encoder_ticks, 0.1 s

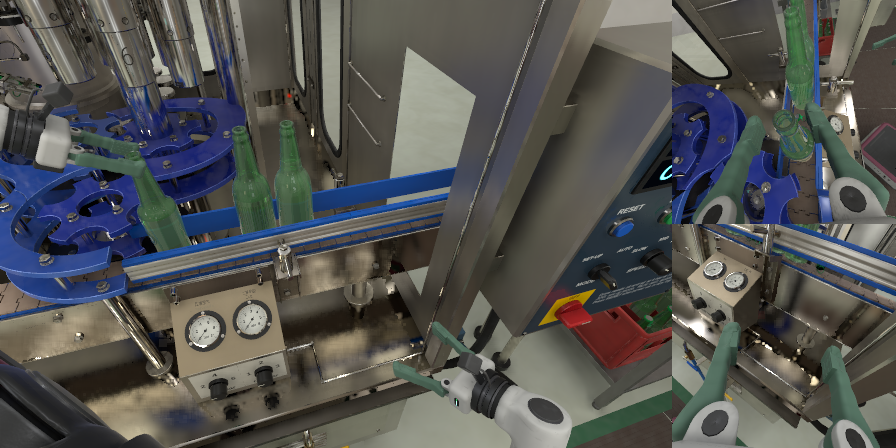R joints 19 -6 48 -101 58 -108, 474 57 981, 31 91 -29, 95 -32 0, 100. L joints 1 85 40 -39 80 -87, 407 591 1262, 71 -41 -58, -50 -86 0, 52. Torso joints 933. Head 29 43. Camera 123 41 1591, 64 35 -68, 48 -88 0
2259,1983,2598,902,2708,820,100,2061,3017,2504,1602,2954,1063,52,933,2374,2538

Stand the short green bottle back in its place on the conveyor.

2258,1983,2599,901,2709,821,100,2050,3050,2491,1630,2979,1067,92,933,2375,2537
